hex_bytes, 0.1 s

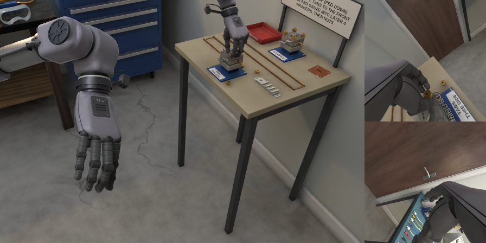R -158 506 438, -36 87 -34, 56 -10 -82, 96, tips 15 -12 123, 26 105 124, 5 106 125, -16 106 122, -40 102 103. L 210 690 1191, -1 100 0, -48 -1 88, 20, tips 15 -29 124, 22 -65 125, 5 -65 125, -11 -39 63, -27 -38 57. Base. Camera 797, 2 66 75, 100 -3 0

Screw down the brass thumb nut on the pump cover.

8008008008008008000008008008008008008008008008008008008008008008007FD7F77FF80A80B64BC96800800800800800800800800800800800800800800800800800800
